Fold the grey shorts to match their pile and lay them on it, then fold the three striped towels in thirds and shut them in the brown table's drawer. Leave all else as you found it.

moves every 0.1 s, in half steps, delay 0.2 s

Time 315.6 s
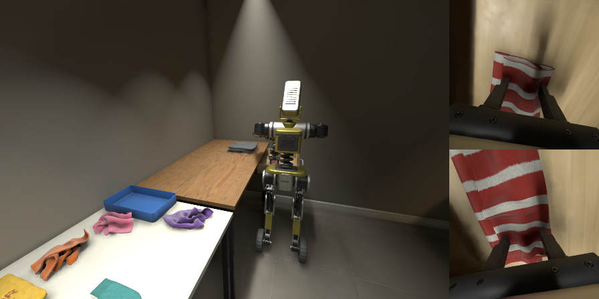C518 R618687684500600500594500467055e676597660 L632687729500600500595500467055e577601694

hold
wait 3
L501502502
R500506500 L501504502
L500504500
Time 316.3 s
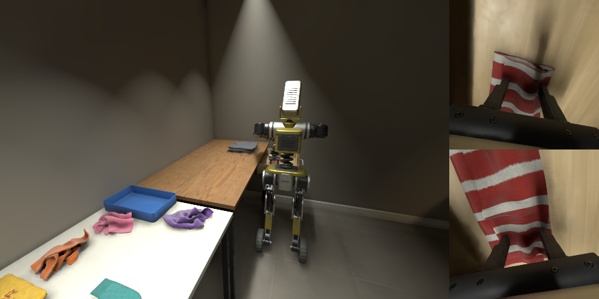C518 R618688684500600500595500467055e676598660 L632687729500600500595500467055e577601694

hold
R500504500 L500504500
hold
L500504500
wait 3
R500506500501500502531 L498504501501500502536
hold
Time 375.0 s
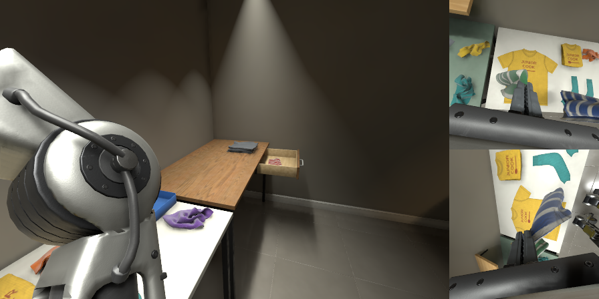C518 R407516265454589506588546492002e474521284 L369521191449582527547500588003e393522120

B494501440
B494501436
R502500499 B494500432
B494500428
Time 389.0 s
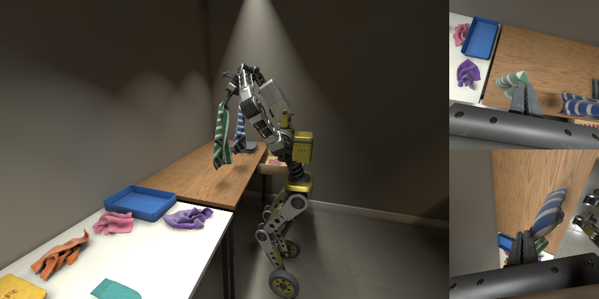C518 R529516616454589501589546502002e595521643 L499521539447582521537500593003e530522471

hold
hold
hold
hold
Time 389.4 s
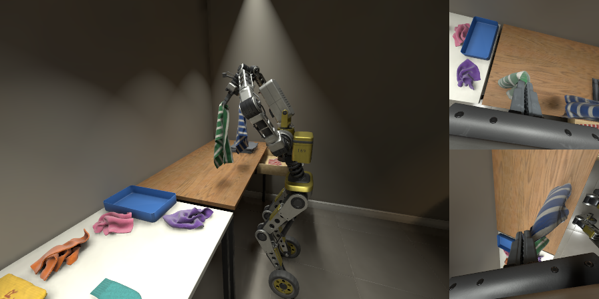C518 R529516616454589501589546502002e595521643 L499521539447582521537500593003e530522471

hold
hold
hold
hold
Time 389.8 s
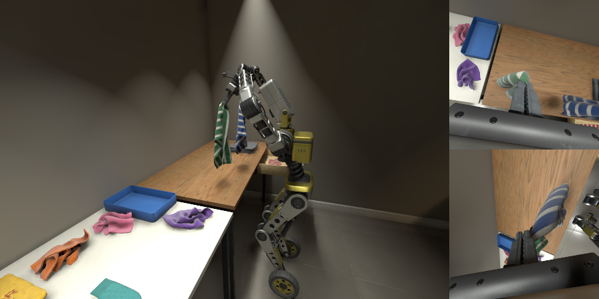C518 R529516616454589501589546502002e595521643 L499521539447582521537500593003e530522471

hold
hold
hold
hold
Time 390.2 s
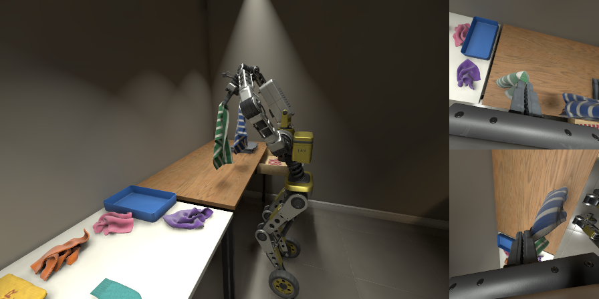C518 R529516616454589501589546502002e595521643 L499521539447582521537500593003e530522471

hold
hold
hold
hold
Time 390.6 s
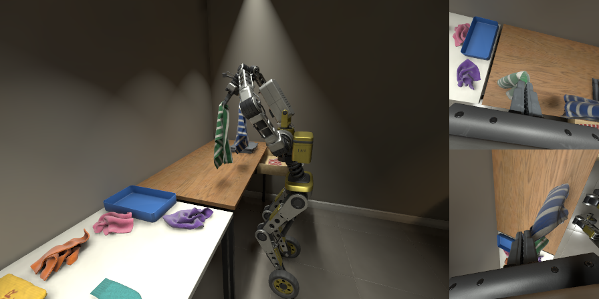C518 R529516616454589501589546502002e595521643 L499521539447582521537500593003e530522471

hold
hold
hold
hold
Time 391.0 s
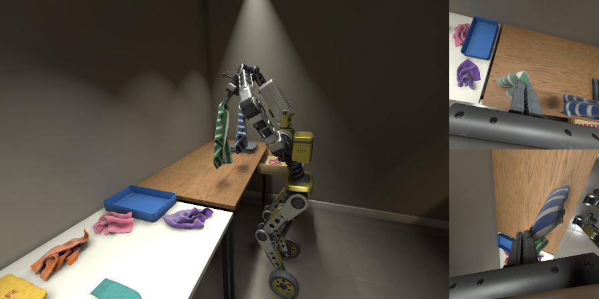C518 R529516616454589501589546502002e595521643 L499521539447582521537500593003e530522471

hold
hold
hold
hold
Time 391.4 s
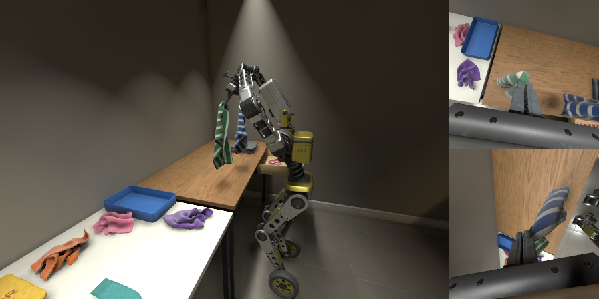C518 R529516616454589501589546502002e595521643 L499521539447582521537500593003e530522471

hold
hold
hold
hold
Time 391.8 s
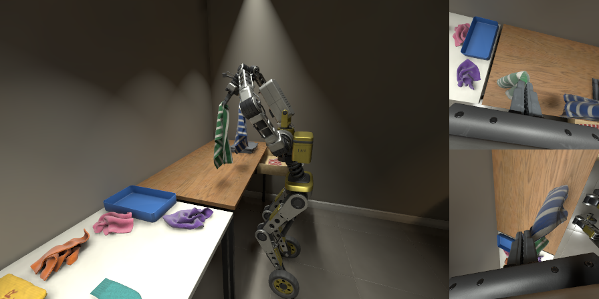C518 R529516616454589501589546502002e595521643 L499521539447582521537500593003e530522471

hold
hold
hold
hold
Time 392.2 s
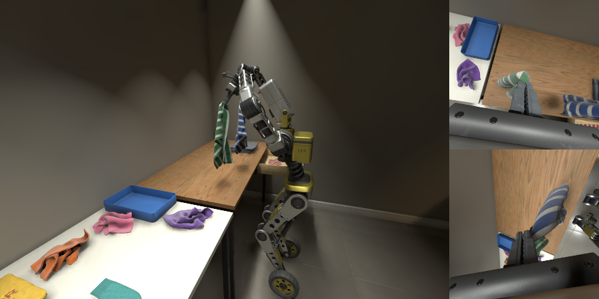C518 R529516616454589501589546502002e595521643 L499521539447582521537500593003e530522471

hold
hold
hold
hold
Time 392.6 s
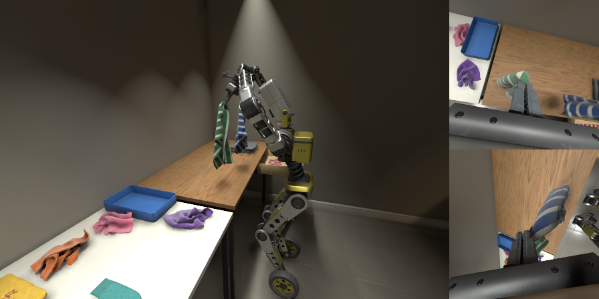C518 R529516616454589501589546502002e595521643 L499521539447582521537500593003e530522471

hold
hold
hold
hold
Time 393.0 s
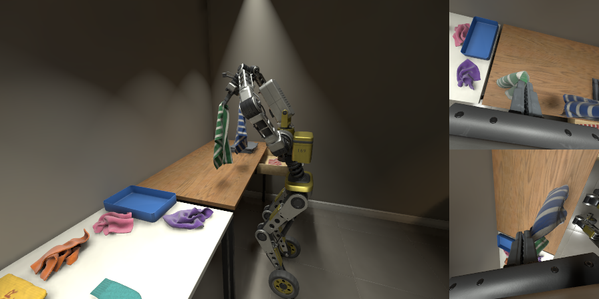C518 R529516616454589501589546502002e595521643 L499521539447582521537500593003e530522471

hold
hold
L478500496504496501500
L453500488509490502500
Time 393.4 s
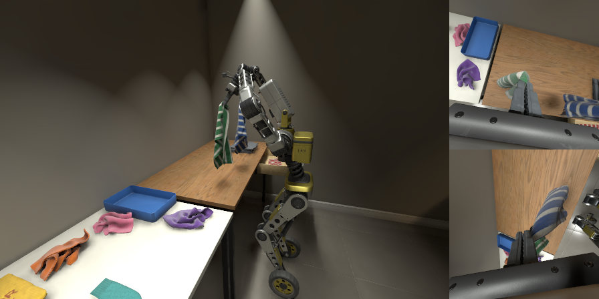C518 R529516616454589501589546502002e595521643 L499521539447582521537500593003e530522471

L426500481515484502500
L409502479519480503500
L405502479519478503500
L409504479520476505500
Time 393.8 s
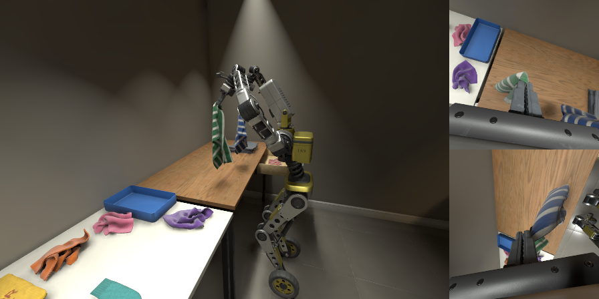C518 R529516616454589501589546502002e595521643 L487521536444579523528492596003e528524470

L418504481522476504500
L426504481522478504500
L433506481520478505500e492512494
L441508483520478505500e495510491
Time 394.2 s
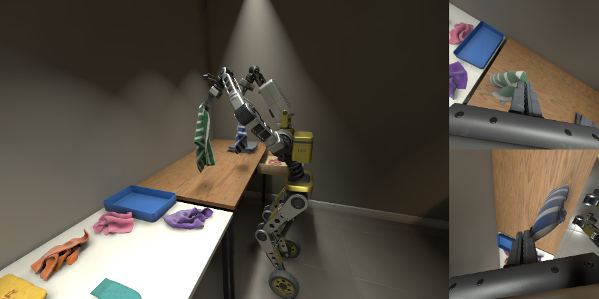C518 R529516616454589501589546502002e595521643 L466522532437574526510475596003e523530469

L453508486519478503500
L463510487521478502500
L475516490520480499500
L483526490519480493500
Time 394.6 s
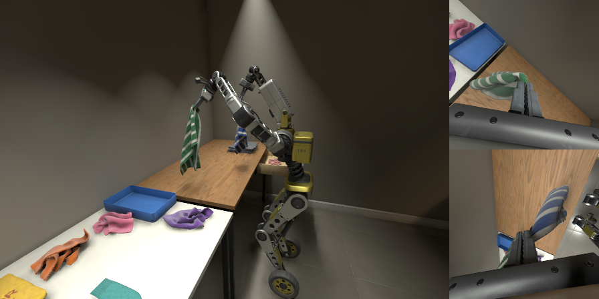C518 R529516616454589501589546502002e595521643 L455524529432569525496462593003e522531468

L488540493519480486500
L490554494519482484500
L492566494519484484500
L495576495519484484500
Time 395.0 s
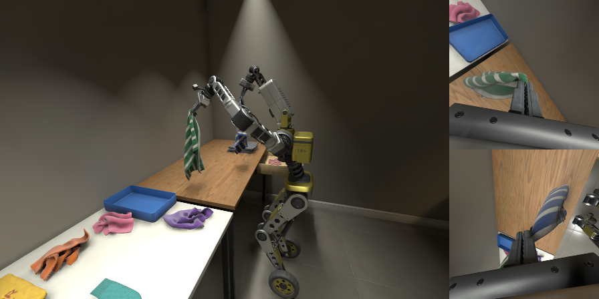C518 R529516616454589501589546502002e595521643 L452531527433570525479450584003e520535465

L495582495519482484500
L495586497519482484500
L497586497520482484500
L498584494520482484500e503532472
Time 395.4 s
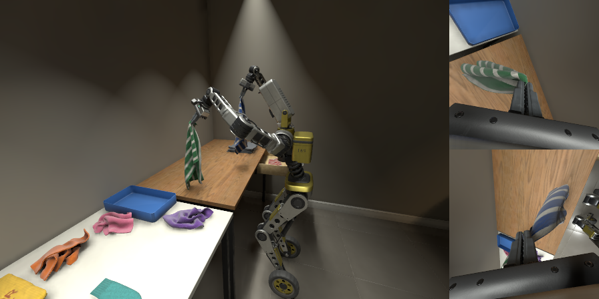C518 R529516616454589501589546502002e595521643 L450548526438574527462442573003e518542460

L504582493519486484500
L509580493517488485500
L512584490517488487500
L518588489517488487500
